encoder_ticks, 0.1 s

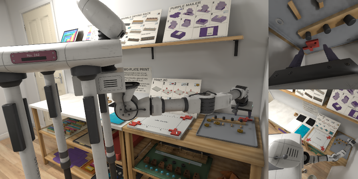R joints 8 88 -91 44 -86 56 -9, 1000 250 854, 39 37 -84, -69 73 0, 67. Torso joints 592. Base. Camera 238 -739 1326, 5 97 -23, 99 -7 -7
2138,3046,1014,2544,1073,2681,1941,67,592,0,0,2048

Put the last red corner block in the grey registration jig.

2127,3041,1015,2527,1074,2678,1933,67,592,0,0,2048
